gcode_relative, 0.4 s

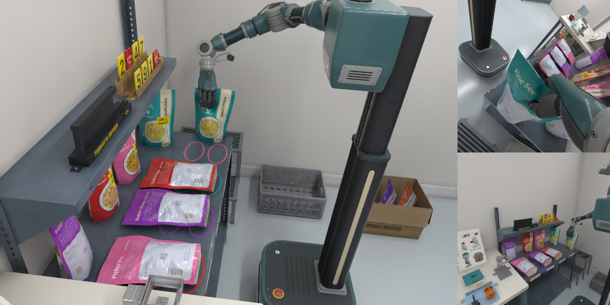R 486 -342 176, 2 -8 -100, -23 97 -8, 2, tips 16 47 122, 21 63 128, 4 65 127, -12 65 122, -27 83 110. Base. Camera 310 1050 850, 5 -83 -55, -99 -10 5

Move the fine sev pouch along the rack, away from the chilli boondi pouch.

G91 G1 X-0.2 Y-1.0 Z-5.7 A0.0 B0.0 C0.0 S0.0
